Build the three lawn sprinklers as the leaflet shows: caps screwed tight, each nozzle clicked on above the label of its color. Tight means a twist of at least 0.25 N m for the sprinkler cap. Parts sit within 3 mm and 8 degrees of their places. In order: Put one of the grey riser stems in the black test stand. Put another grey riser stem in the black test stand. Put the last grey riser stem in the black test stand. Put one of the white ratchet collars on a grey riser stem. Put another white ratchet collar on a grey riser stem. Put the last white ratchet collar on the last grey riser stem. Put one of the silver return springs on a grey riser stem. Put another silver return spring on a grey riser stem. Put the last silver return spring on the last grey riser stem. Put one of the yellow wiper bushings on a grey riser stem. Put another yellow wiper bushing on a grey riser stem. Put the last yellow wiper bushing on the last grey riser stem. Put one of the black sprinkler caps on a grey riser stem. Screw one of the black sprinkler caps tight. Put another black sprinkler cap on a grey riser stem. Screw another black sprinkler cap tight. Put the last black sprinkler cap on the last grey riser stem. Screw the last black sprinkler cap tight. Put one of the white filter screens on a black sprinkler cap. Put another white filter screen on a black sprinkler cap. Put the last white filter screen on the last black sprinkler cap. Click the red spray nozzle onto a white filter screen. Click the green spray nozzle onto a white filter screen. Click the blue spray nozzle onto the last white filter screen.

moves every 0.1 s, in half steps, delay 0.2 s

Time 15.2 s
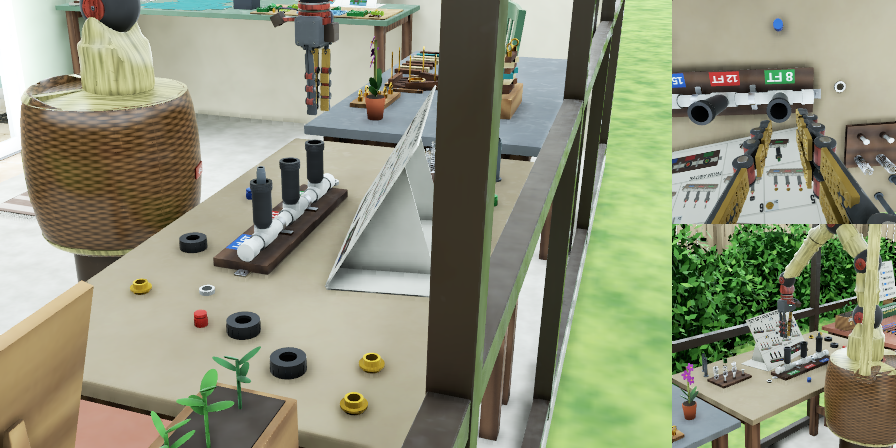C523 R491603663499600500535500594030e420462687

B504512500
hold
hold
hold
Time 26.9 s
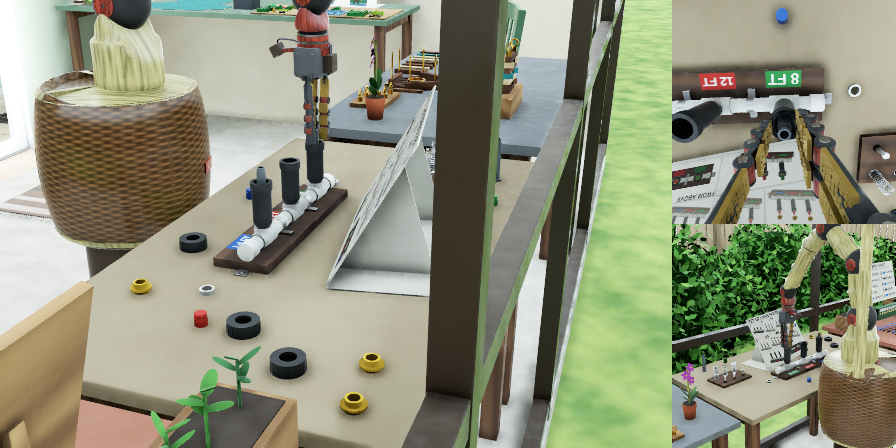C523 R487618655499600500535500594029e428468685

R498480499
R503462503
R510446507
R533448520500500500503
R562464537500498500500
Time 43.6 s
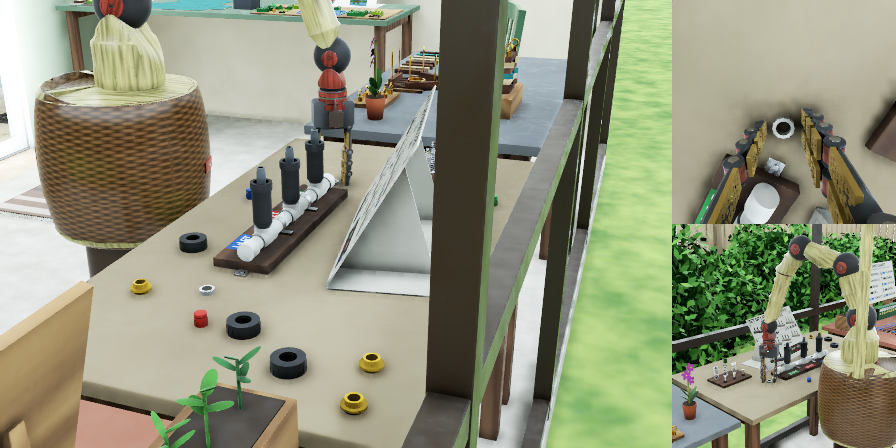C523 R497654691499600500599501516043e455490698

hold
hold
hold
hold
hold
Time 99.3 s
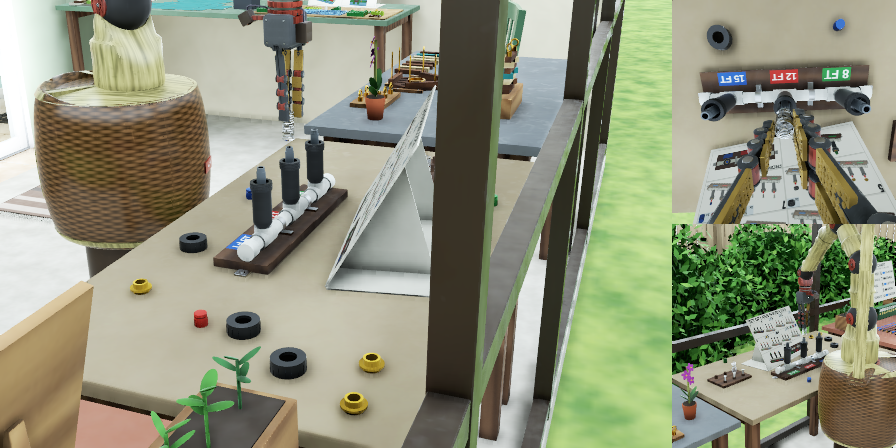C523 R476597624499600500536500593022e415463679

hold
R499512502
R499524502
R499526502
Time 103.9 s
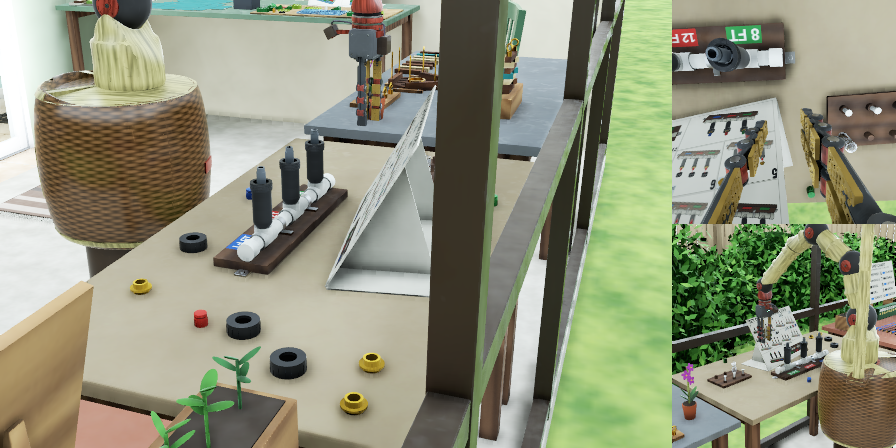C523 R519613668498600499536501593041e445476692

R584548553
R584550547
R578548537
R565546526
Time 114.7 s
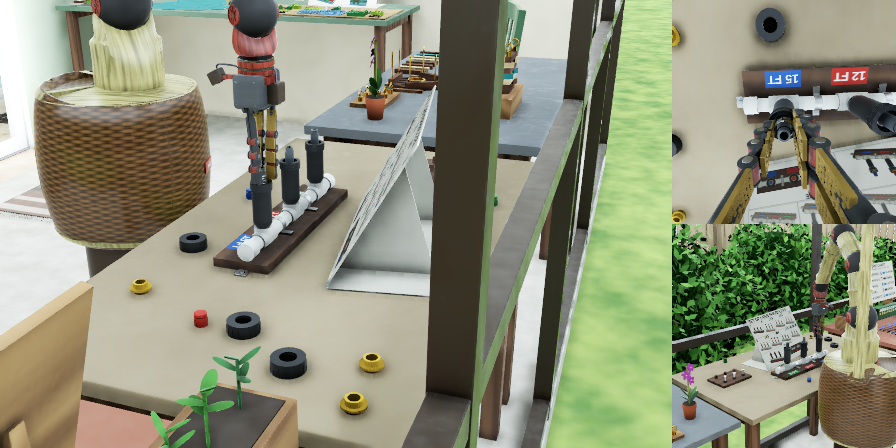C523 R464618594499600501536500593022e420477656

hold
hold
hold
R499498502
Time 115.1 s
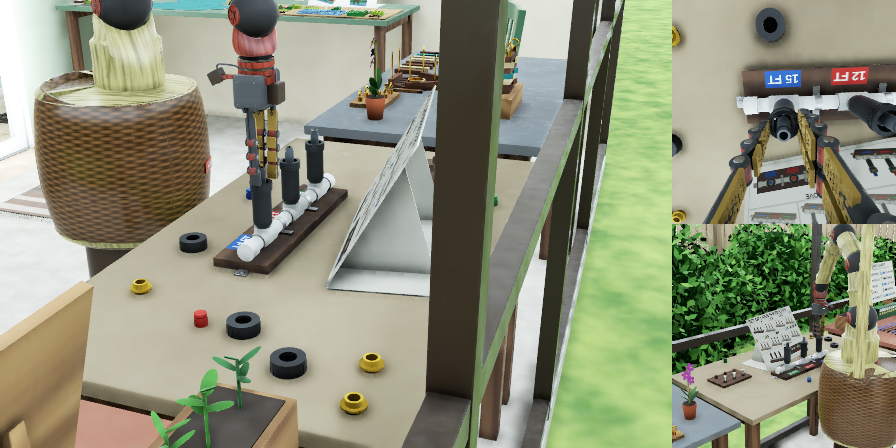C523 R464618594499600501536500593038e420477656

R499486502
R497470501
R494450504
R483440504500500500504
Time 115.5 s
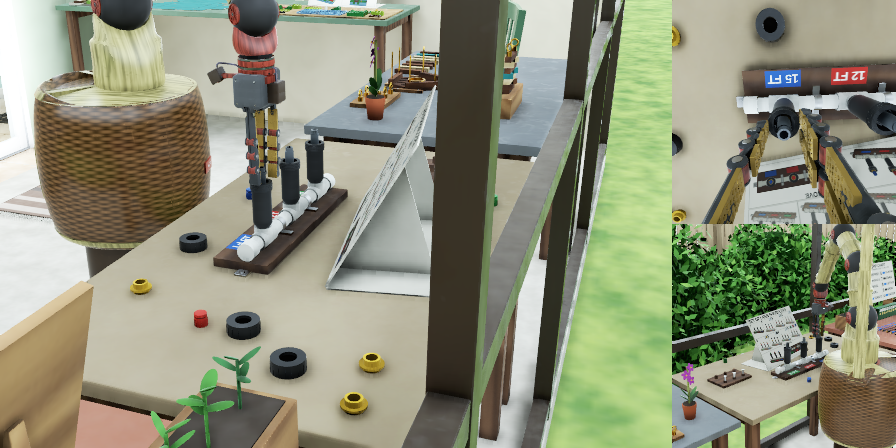C523 R464615594499600501536500593038e419476657

R452452499
R422476489
R411510473
R417534456
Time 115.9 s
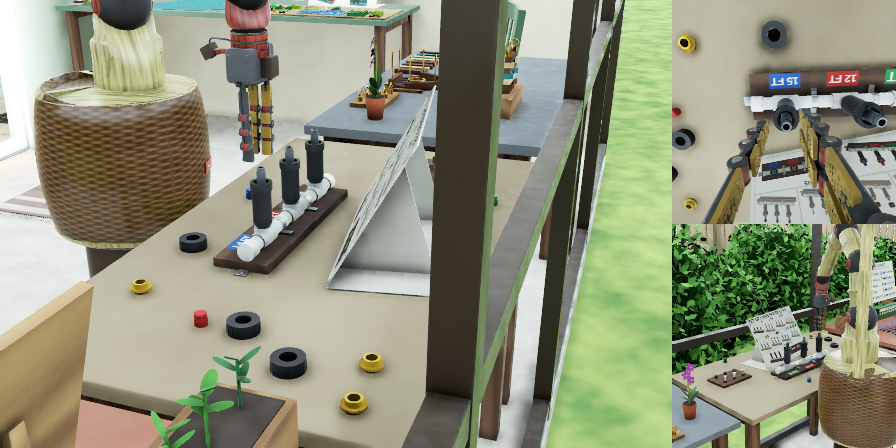C523 R455606593499600500536500593038e412470661

R425552446
R430558444
R433562443
R435564444
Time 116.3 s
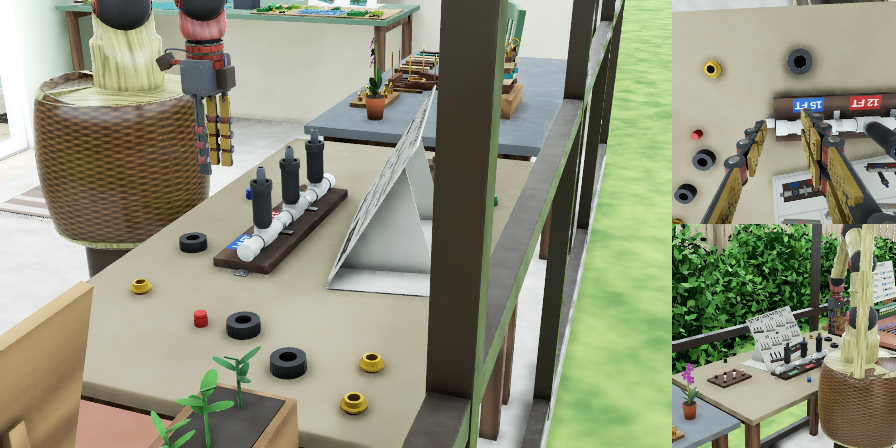C523 R439615583500600502536499593042e407475652

R439566444
R442568443
R444570443
R446570444
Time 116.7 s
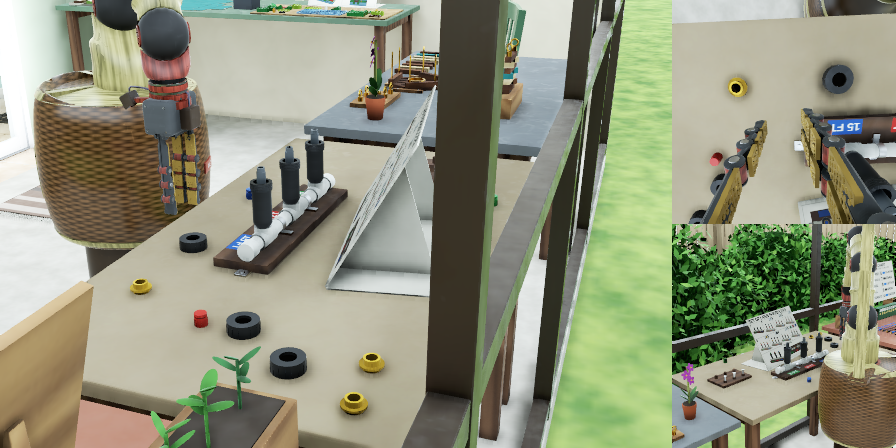C523 R425629570500600502536498593042e404485639

R452562454
R463552465
R477538477
R487526486
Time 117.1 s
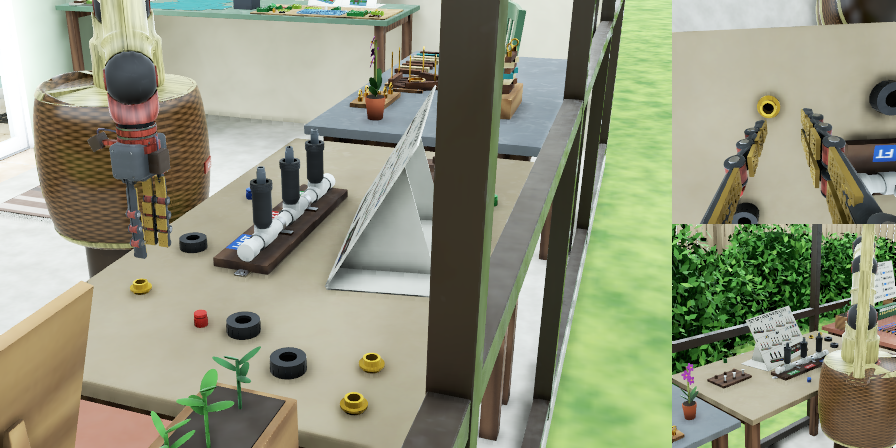C523 R416641561500600502536498593042e400496628

R493514495
hold
hold
hold
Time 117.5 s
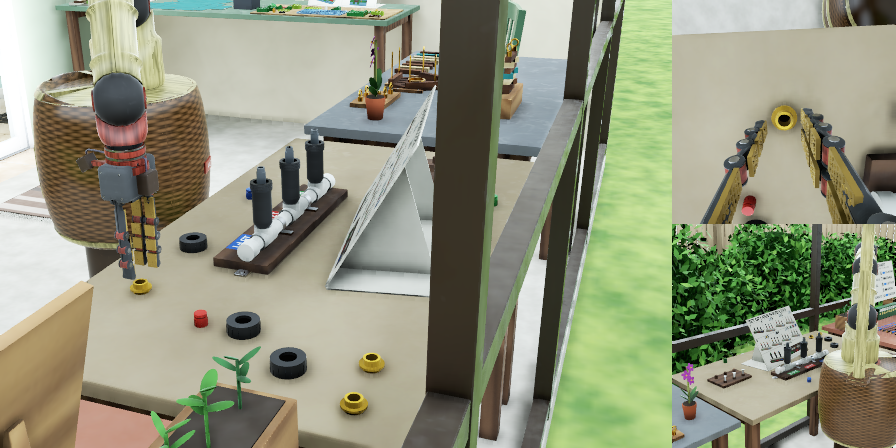C523 R414646558499600501536499593042e400498626

R499510502
R498520504
R498526504
R498526504
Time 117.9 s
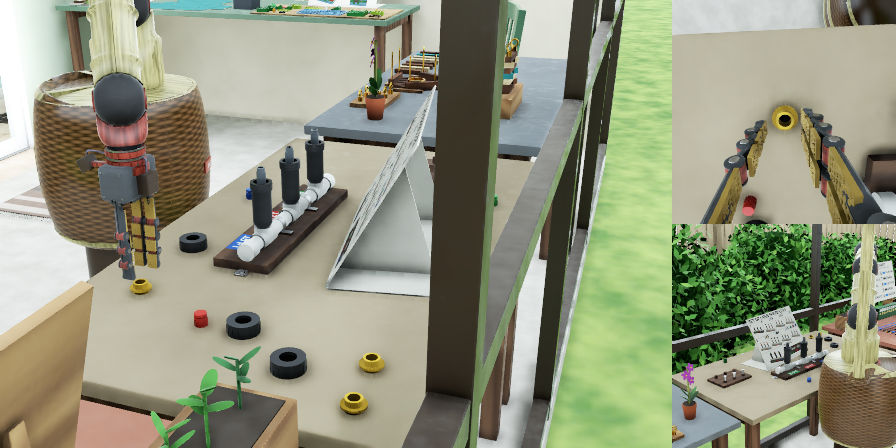C523 R414647558499600501536499593042e400500625

R498520504
R499514502
hold
hold
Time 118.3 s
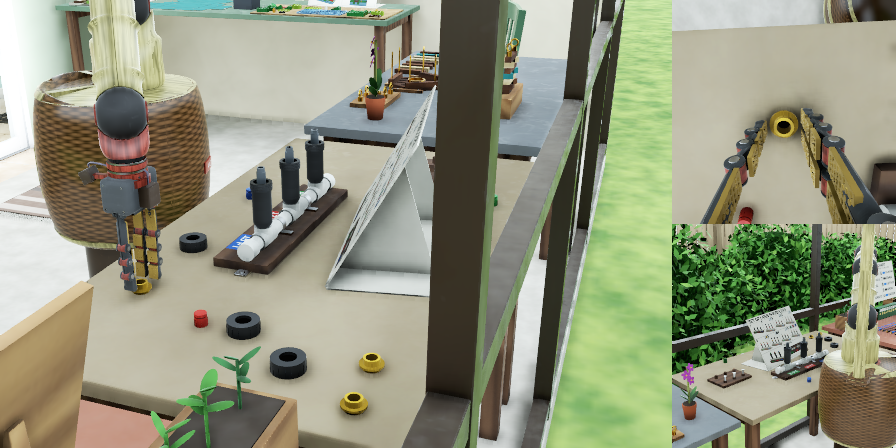C523 R414652558499600501536499593042e400502623

R497500501498500499474
hold
hold
hold
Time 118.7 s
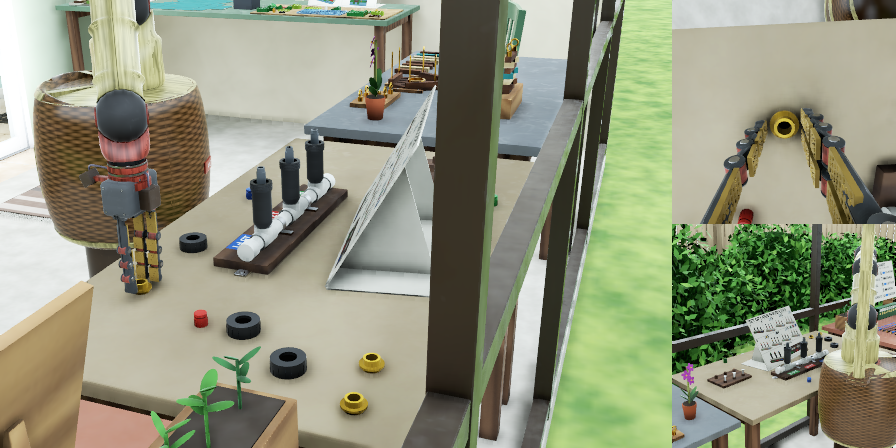C523 R414652558500600500536500593041e400503623

hold
hold
hold
hold
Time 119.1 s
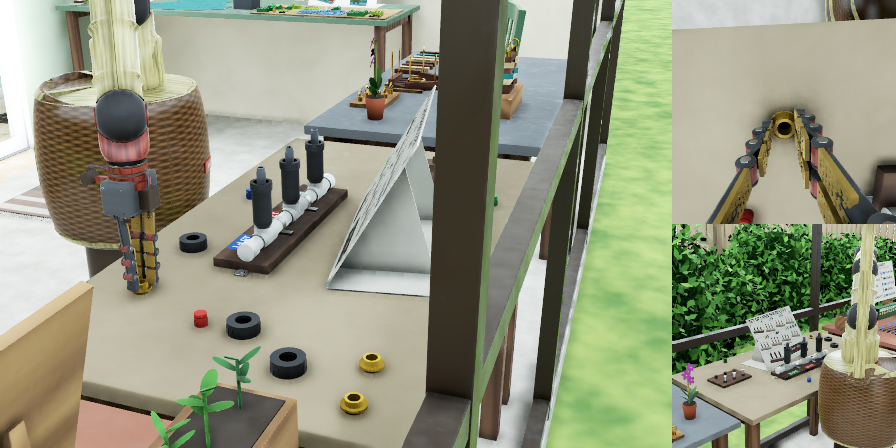C523 R414652558500600500536500593024e400503623

hold
R498500504500500500490
hold
R499500502
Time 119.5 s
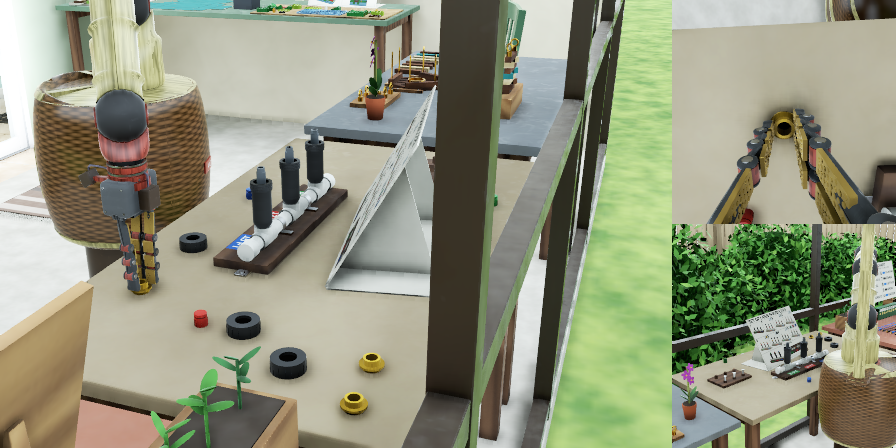C523 R414652558499600500536500593023e400502624

hold
hold
hold
hold
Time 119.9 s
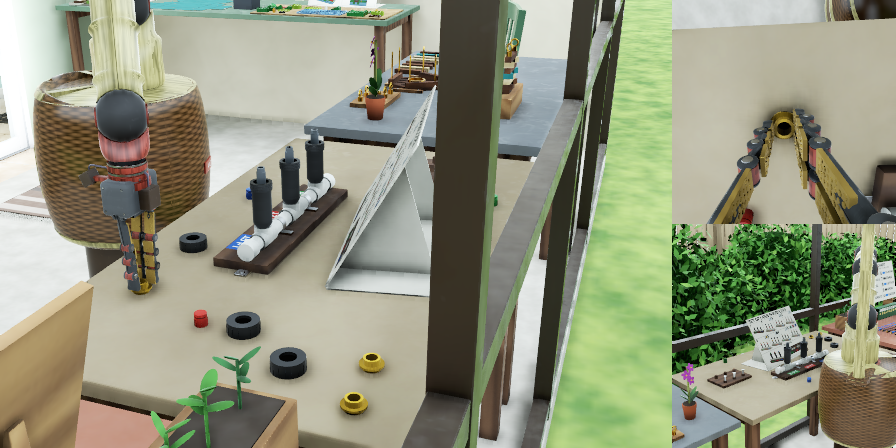C523 R414652558499600500536500593023e400502623

hold
R501490507
R506478516
R516468533
R526466552
R534462569
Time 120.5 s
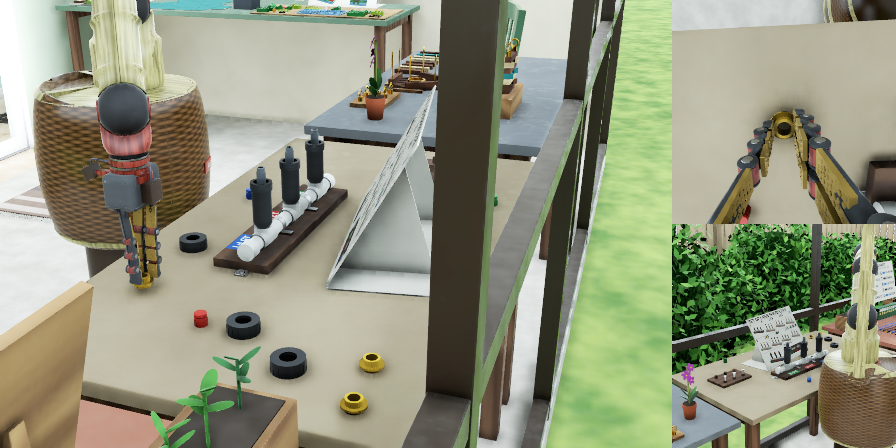C523 R416648562500600500536500593023e401498627

R541460578
R543458583
R544458584
R547460583
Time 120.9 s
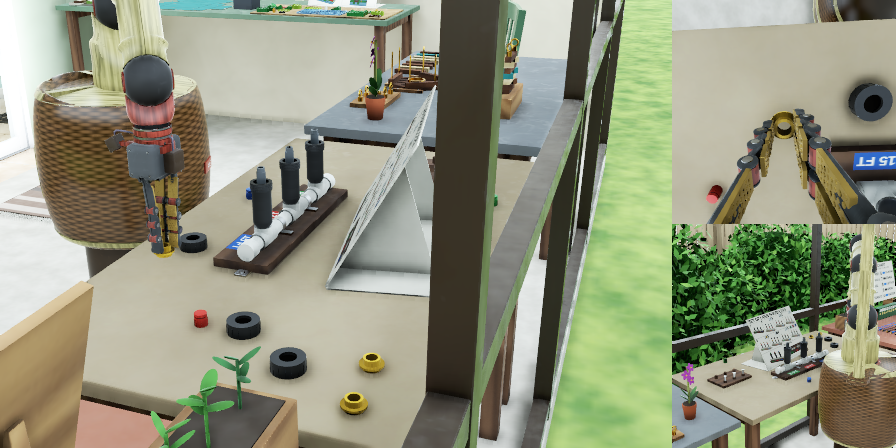C523 R425638580499600499536501593023e405487639

R549462584
R550462582
R550460582
R552460581
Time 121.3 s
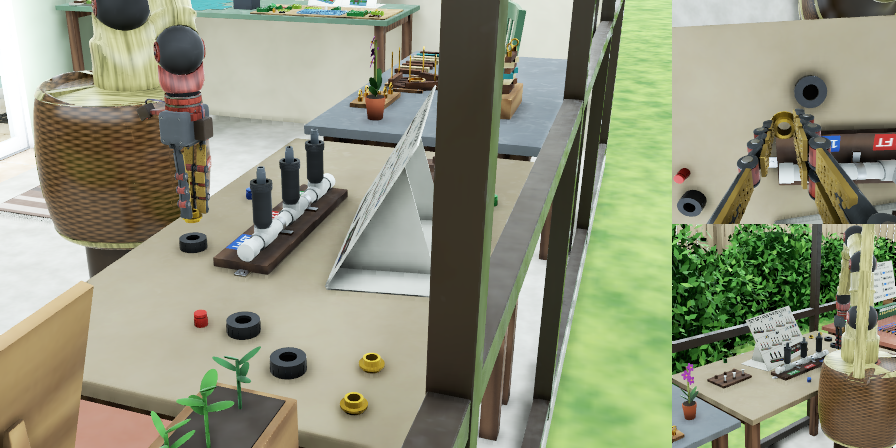C523 R436630597499600499536501593023e409478652

R555462580
R558462579
R558462577
R561462576
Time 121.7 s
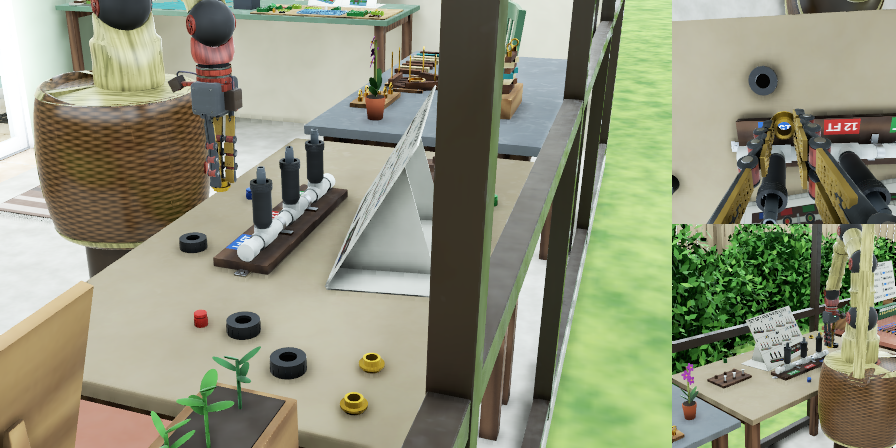C523 R447622612499600499536501593023e412471665

R563464577
R564466575
R564466573
R567466572
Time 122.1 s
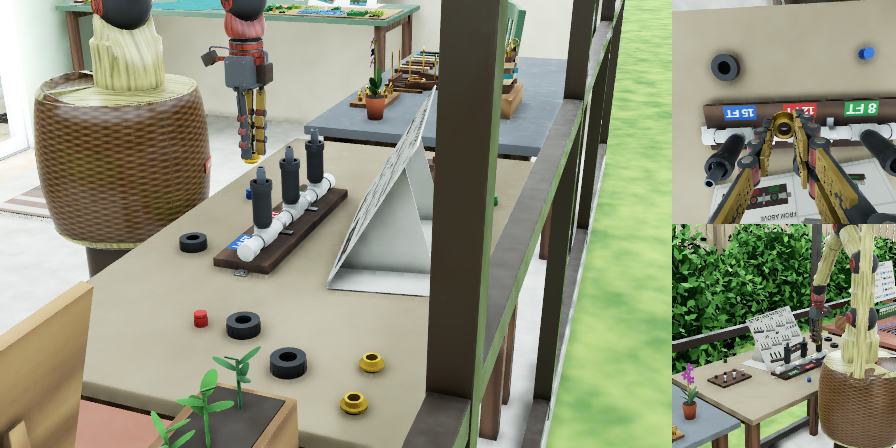C523 R462613630498600499536502593023e413466677

R570468571
R572472572
R570474569
R561480561
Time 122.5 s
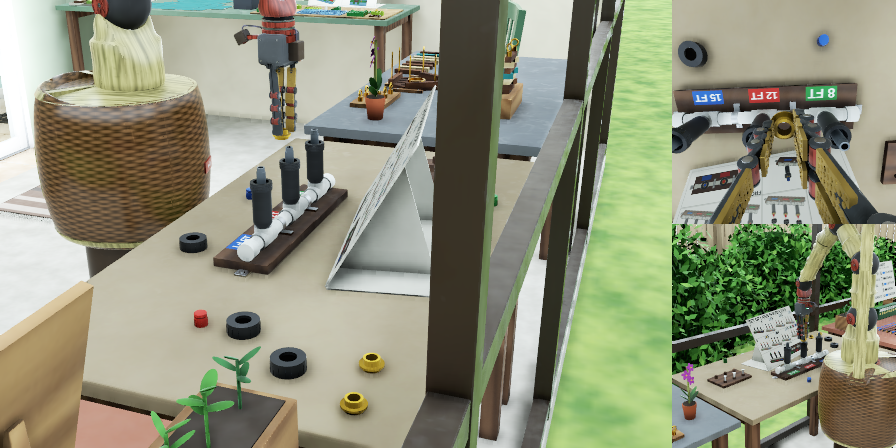C523 R477606645498600499536502593023e416463685

R549490549
R533502534
R522508520
R509508508
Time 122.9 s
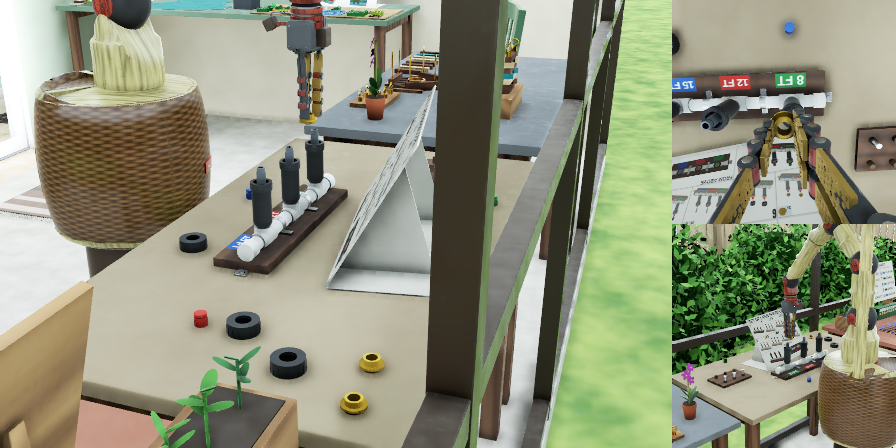C523 R486605654498600499536501593023e420463689

hold
hold
hold
hold
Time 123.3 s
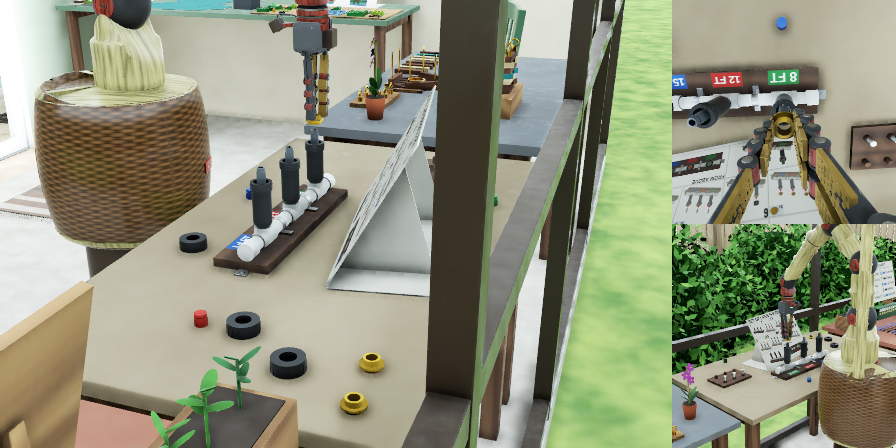C523 R487606655499600500536501593023e421464689

hold
R498500499
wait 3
R497510501
R497520501
R498520499
R498514499
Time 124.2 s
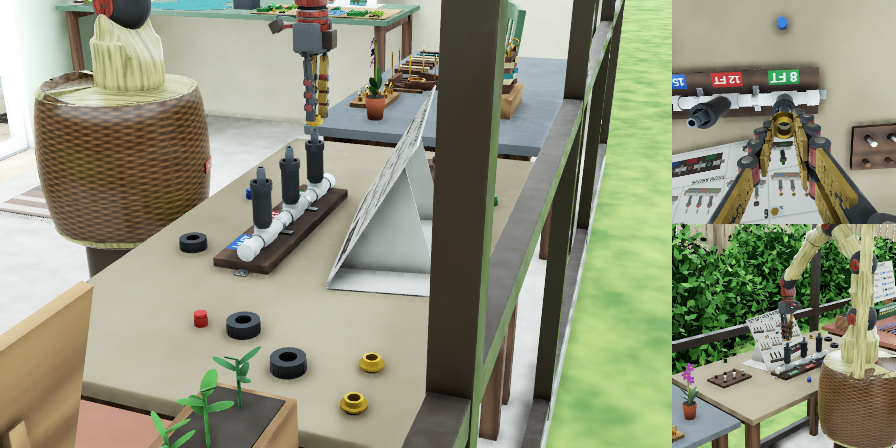C523 R487608655499600500536501593023e422465689

R497510501
R497510501
R498510499e511500494
R498510499
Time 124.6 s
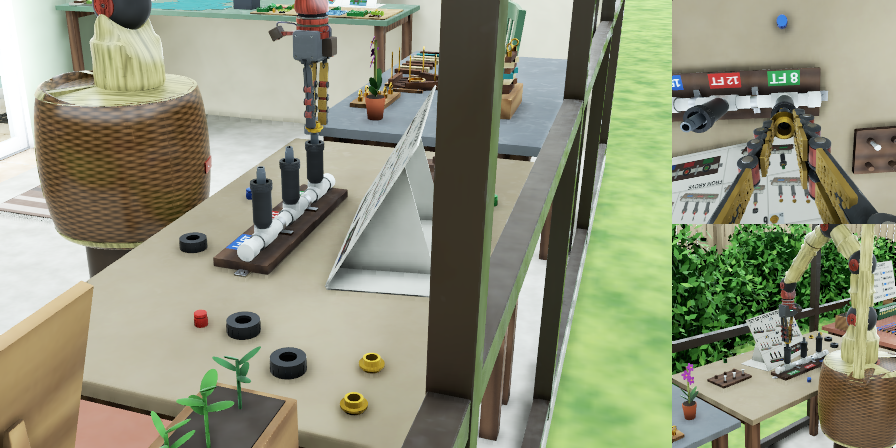C523 R487610655499600500536501593023e423466688

R499510502
R497512503
hold
hold
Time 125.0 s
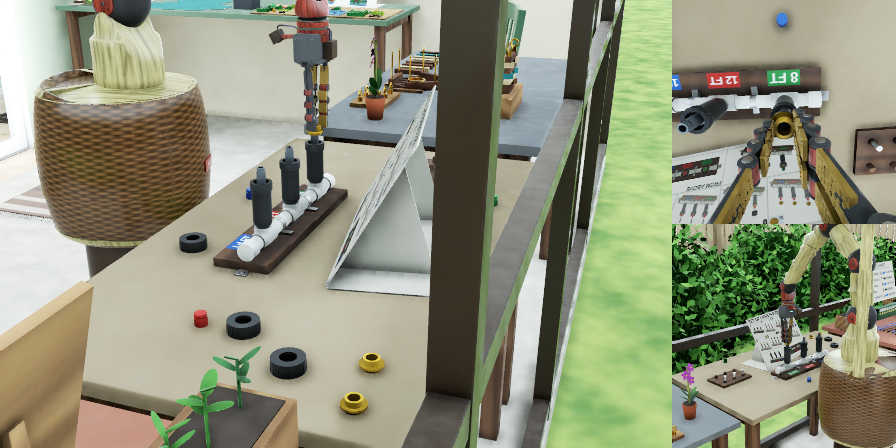C523 R487611655499600500536501593023e425465687

R497504501
R497500501
R497496501
R497494501
R497498501
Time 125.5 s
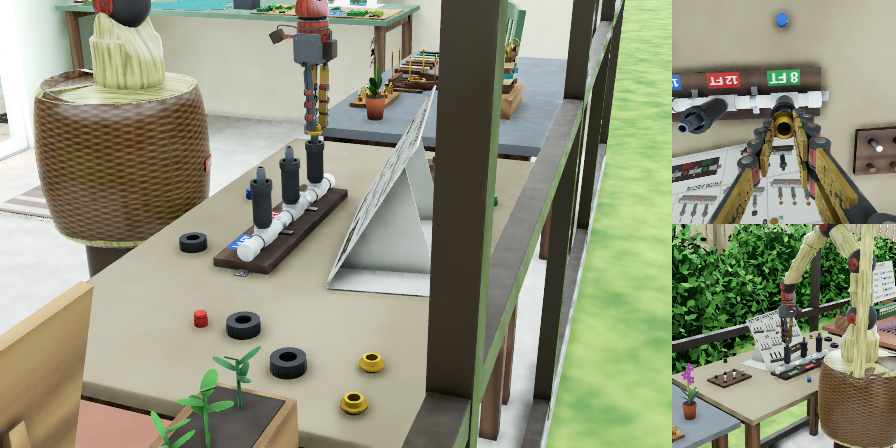C523 R487611655499600500536501593023e424465687

R497504501
R498508499
R498508499
R497508501
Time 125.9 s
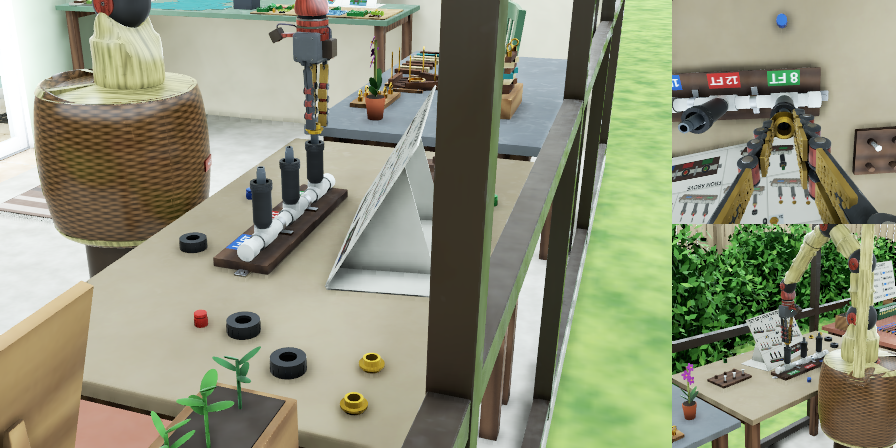C523 R487611655499600500536501593023e425465687

R497506501
R497504501
hold
hold
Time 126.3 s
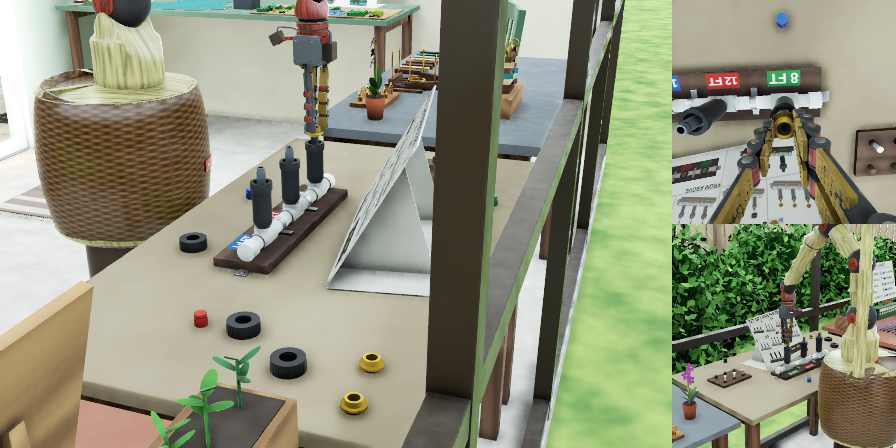C523 R487612655499600500536501593023e425466687

R498508499500498500500
R498516499
R499518502
R499514502
R497510501
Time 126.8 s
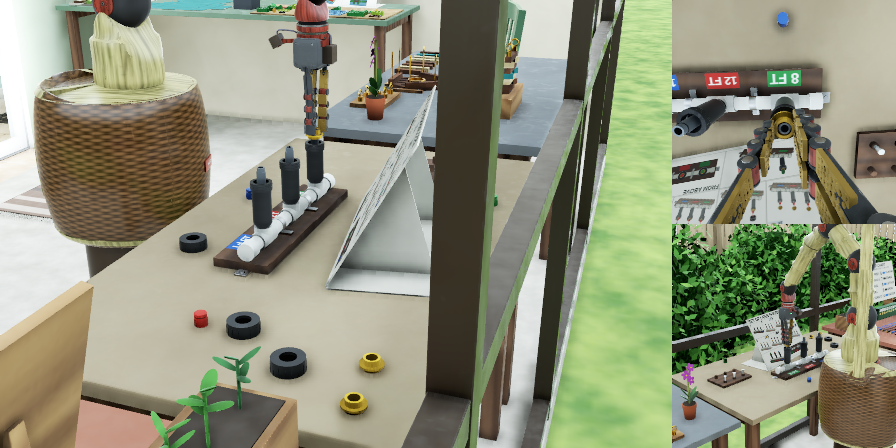C523 R487614655499600500535501594023e427467686

R498506499501500498500
R500504500
hold
hold
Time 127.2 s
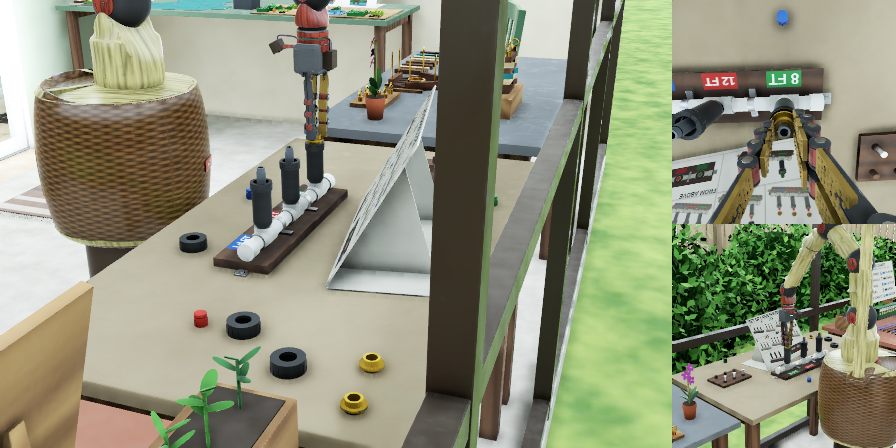C523 R487616655499600500535500594023e427468686

R498500504
R497500503
R496500500
R496500498
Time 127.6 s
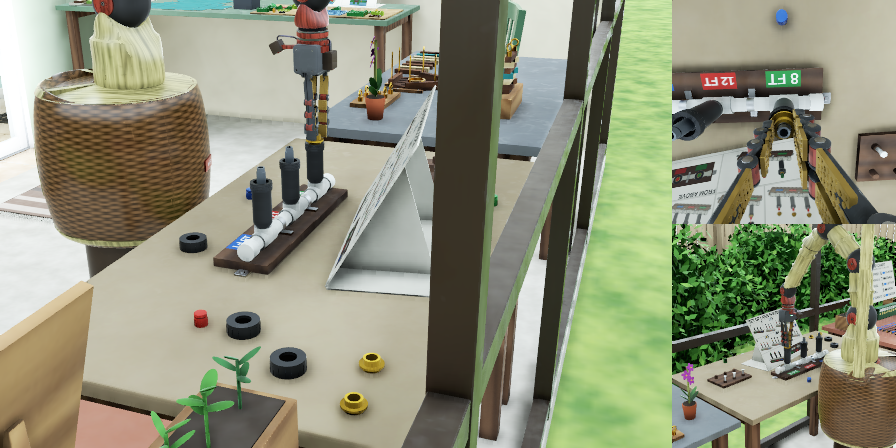C523 R487616655499600500535500594023e427468686

R497502497
R501502498
hold
R500502500
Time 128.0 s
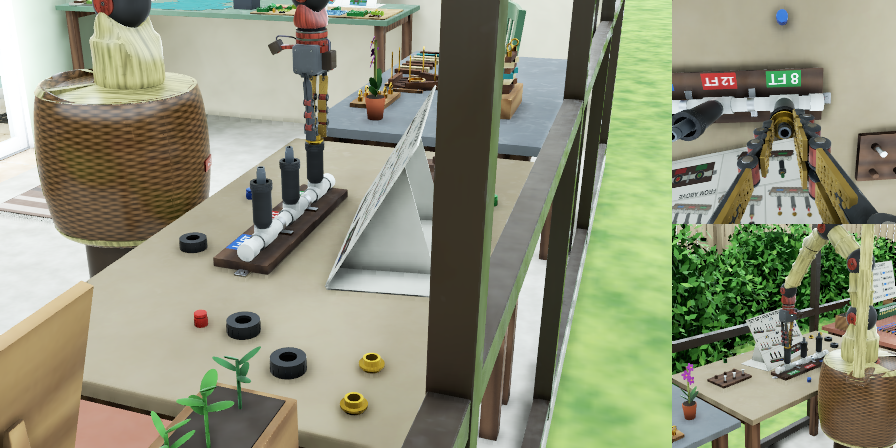C523 R487616655499600500535500594023e427468686

R499504502
hold
R497504501
hold
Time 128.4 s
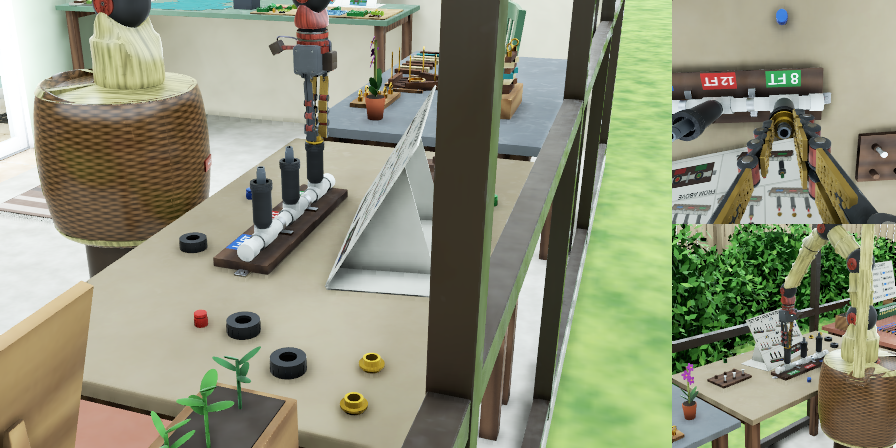C523 R487617655499600500535500594023e428468686

hold
hold
R497504501500500500515
hold
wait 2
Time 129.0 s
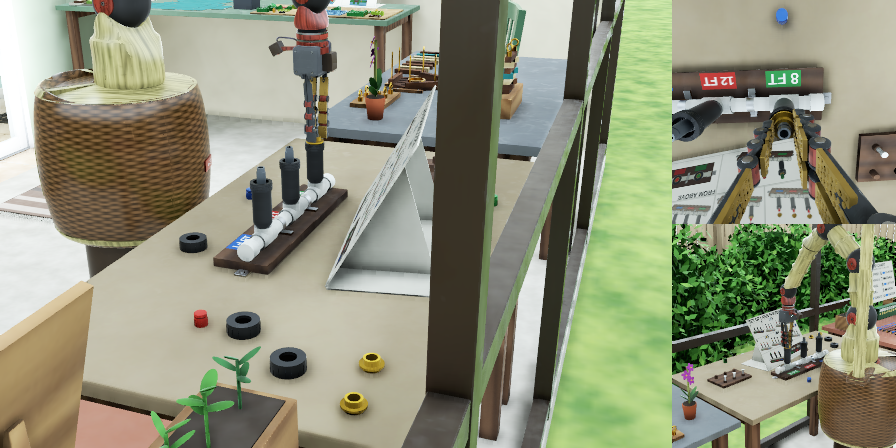C523 R487617655499600500535500594023e428468686

hold
hold
hold
hold
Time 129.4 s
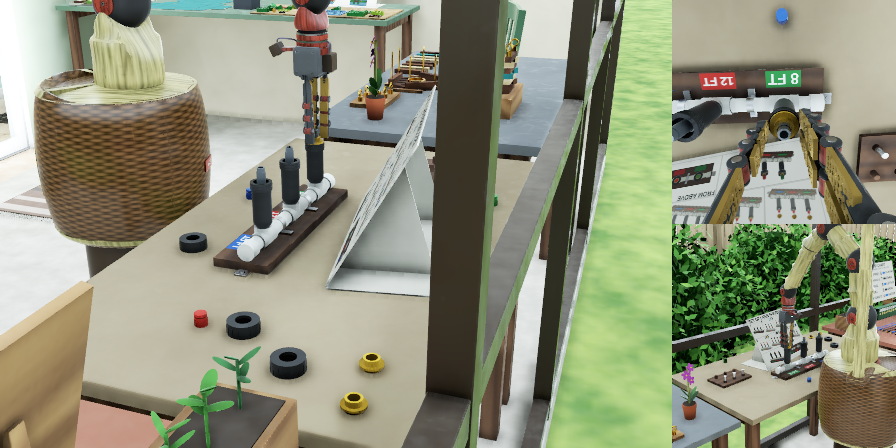C523 R487617655499600500535500594038e428468686

R498492499
R498482499
R500468500
R499458502
R497452501
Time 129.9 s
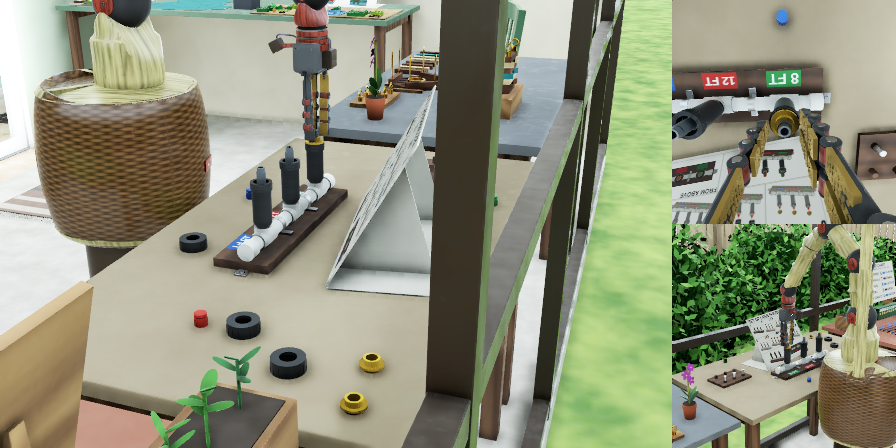C523 R487614655499600500535500594038e426466687

R497454501
R498464499
R497476501
R497490501
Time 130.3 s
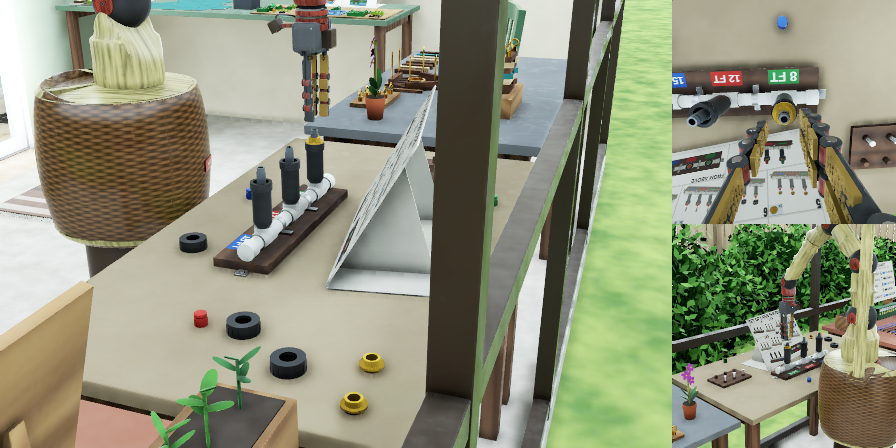C523 R487603655500600500535500594038e420462689

hold
hold
hold
B499497500
B498492500
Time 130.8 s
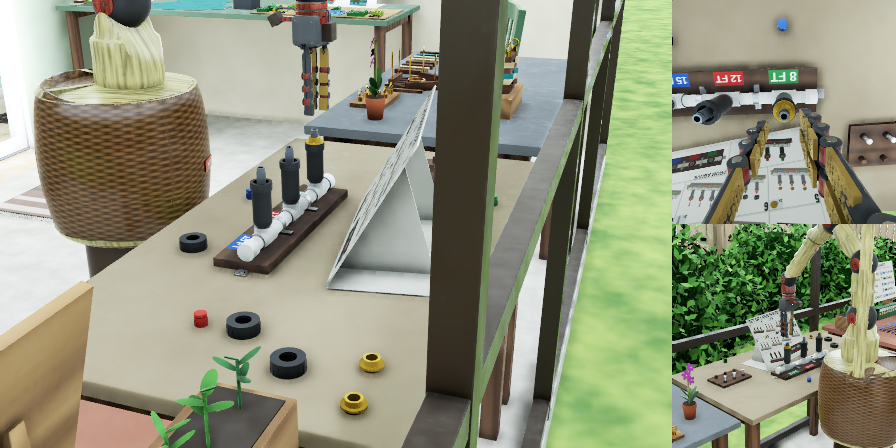C523 R487602655499600500535500594038e420462690

B496485500
B494479500
B492474500
B490468500
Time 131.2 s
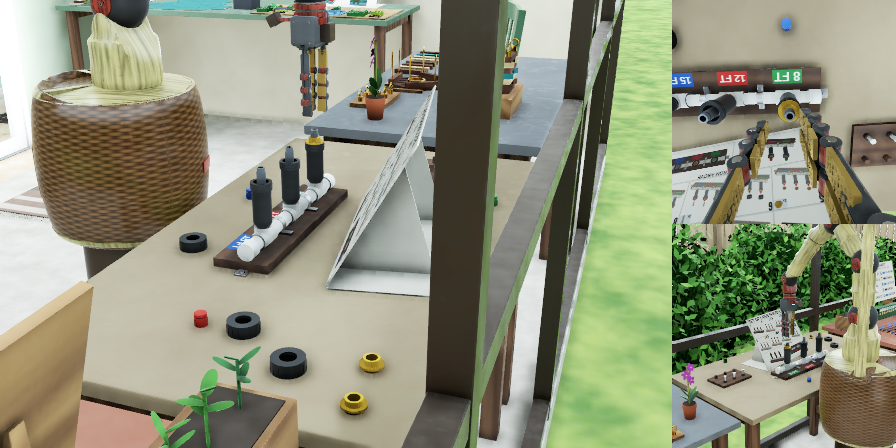C523 R486602651499600500535500594038e417462684

B489463499
B487459499
B486454500
B485450500
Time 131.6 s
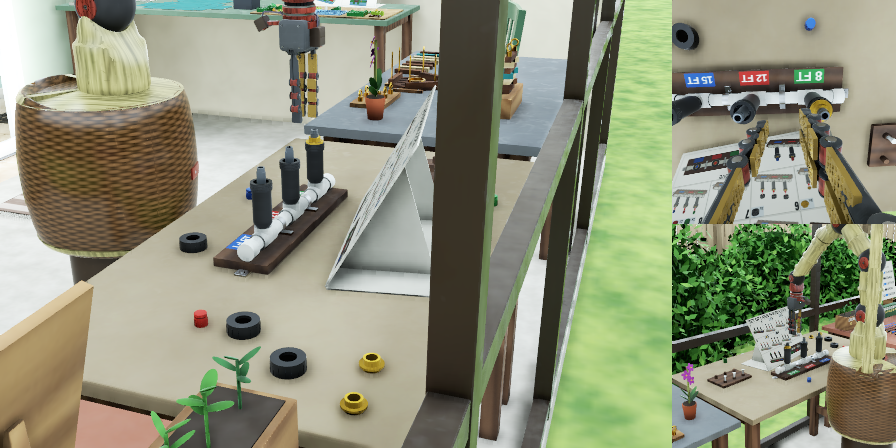C523 R480602636499600500535500594038e411462669

B485448499
B484446499
B483444500
B483443500
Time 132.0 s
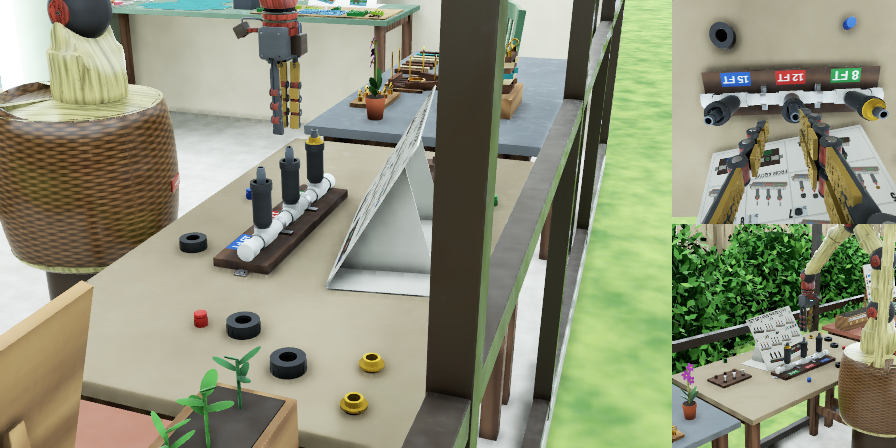C523 R471602615499600500536500593038e403462647

B483443499
B483443499
B483444500
B484446500
